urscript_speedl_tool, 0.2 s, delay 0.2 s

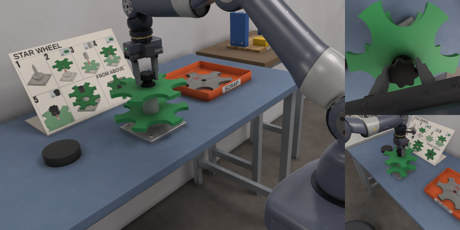R -110 345 995, 0 100 0, 84 0 55, 51. Base. Camera 519, -4 43 90, 100 9 0

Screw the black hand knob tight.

speedl(in_tool([-0.003, 0.000, 0.001, -0.01, 0.03, 2.08]), a=5)
rq_move(159)
set_base([0.000, 0.000, 0.00])
